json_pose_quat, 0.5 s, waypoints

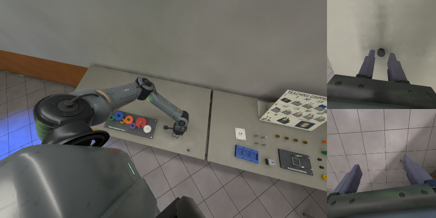R 20 -440 95, 0 0 -100, 0 100 0, 94. L 353 98 40, 0 0 -100, 85 52 0, 31. Base. Head 54 69. Camera 193 45 930, 21 29 -93, 81 -59 0
{"right": {"position": [0.020, -0.440, 0.095], "rotation": [0.000, 0.000, -1.000, 0.000], "gripper": 0.094}, "left": {"position": [0.353, 0.098, 0.040], "rotation": [0.001, 0.490, 0.872, 0.001], "gripper": 0.031}, "base": [0.000, 0.000, 0.000], "head": [0.944, 1.201]}

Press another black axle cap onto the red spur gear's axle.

{"right": {"position": [0.020, -0.440, 0.094]}, "left": {"position": [0.353, 0.098, 0.016], "rotation": [0.001, 0.486, 0.874, -0.001]}, "head": [0.941, 1.201]}
